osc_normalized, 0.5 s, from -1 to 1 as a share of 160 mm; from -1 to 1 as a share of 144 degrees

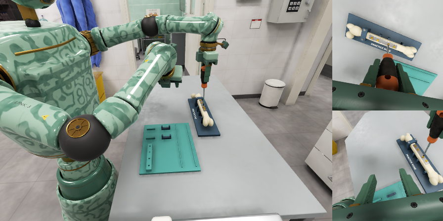R 477 119 1071, 1 71 -71, 100 0 1, 50. L 621 220 1064, -1 0 -100, 33 -95 0, 33. Base. Camera 572 -495 1345, -15 82 -54, 99 16 -3

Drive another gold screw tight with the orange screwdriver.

[0.000, 0.000, 0.000, 0.000, 0.000, 0.000, 0.10, 0.020, -0.021, -0.039, -0.005, -0.003, 0.301, 1.00, 0.000, 0.000, 0.000]
